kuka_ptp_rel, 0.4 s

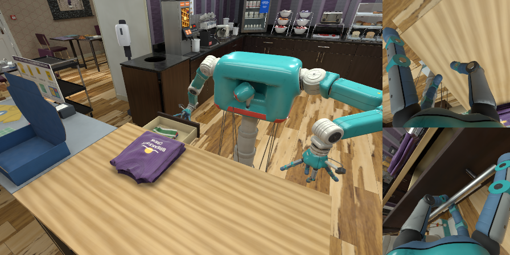R joints -26 42 -99 24 -86 -103 17, -60 -570 716, 95 -1 -30, -30 0 -95, 0, tips 0 -3 121, 97 0 107, 0 6 122, -94 0 110. L joints 58 77 -61 114 -93 83 63, 406 350 984, 0 -1 -100, 97 23 0, 26, tips 0 20 123, 94 0 110, 0 -20 123, -96 0 109. Torso joints 509. Base. Camera 1112 254 1590, -71 -44 -55, -51 86 -2

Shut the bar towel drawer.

R: PTP_REL {A1 3.27, A2 6.14, A3 -0.74, A4 12.38, A5 -1.07, A6 1.75, A7 -6.07}
R: SET_thumb({thumb_x 0.0, thumb_y -2.0, thumb_z 2.6})
R: SET_middle({middle_x 0.0, middle_y -1.2, middle_z -0.2})
L: PTP_REL {A1 0.17, A2 -0.34, A3 -0.07, A4 -0.26, A5 -0.04, A6 0.21, A7 0.07}
L: GRIP(26.6)
